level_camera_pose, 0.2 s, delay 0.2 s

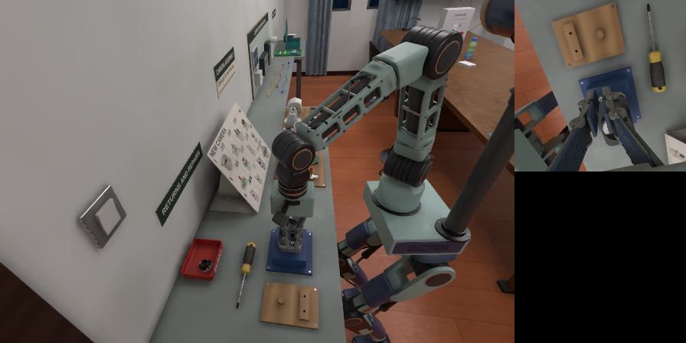R 51 571 435, 1 100 0, -99 1 17, 8. Base. Camera 731, -4 61 79, 100 7 0
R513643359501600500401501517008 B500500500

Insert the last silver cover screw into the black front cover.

R512645366501600500401501517000
